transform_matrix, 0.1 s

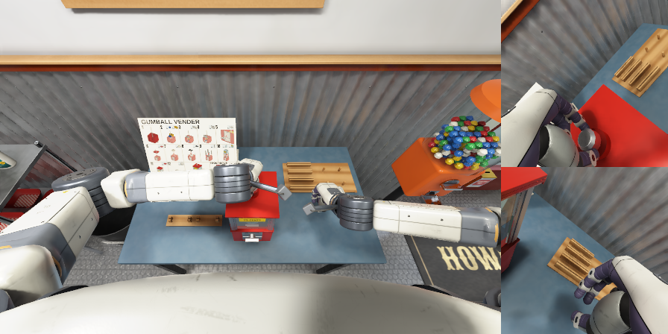R 400 -230 222, 0 0 -100, 100 0 0, 15, tips 15 32 124, 23 62 126, 6 62 126, -10 40 66, -21 39 60. L 411 -8 328, 0 0 -100, -96 26 0, 13, tips 14 -26 124, 15 -64 126, 6 -45 63, -10 -43 56, -22 -41 51. Base. Head 0 56. Camera 122 0 863, 56 0 -83, 0 -100 0
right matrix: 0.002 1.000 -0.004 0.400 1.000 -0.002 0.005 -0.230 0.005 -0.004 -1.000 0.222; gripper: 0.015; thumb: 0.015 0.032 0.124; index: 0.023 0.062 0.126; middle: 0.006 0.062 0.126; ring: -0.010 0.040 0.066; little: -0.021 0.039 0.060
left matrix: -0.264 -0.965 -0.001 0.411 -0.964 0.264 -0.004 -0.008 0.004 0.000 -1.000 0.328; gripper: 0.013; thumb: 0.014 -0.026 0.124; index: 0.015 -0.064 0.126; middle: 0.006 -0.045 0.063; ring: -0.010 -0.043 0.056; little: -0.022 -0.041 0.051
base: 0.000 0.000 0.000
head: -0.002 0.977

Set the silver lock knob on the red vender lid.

right matrix: 0.002 1.000 -0.004 0.399 1.000 -0.002 0.005 -0.230 0.005 -0.004 -1.000 0.222; middle: 0.006 0.062 0.125
left matrix: -0.322 -0.947 -0.001 0.410 -0.947 0.322 -0.004 -0.007 0.004 0.000 -1.000 0.328; gripper: 0.001; thumb: 0.016 -0.039 0.120; index: 0.017 -0.050 0.121; middle: 0.006 -0.044 0.063; little: -0.021 -0.041 0.051
head: -0.003 0.977
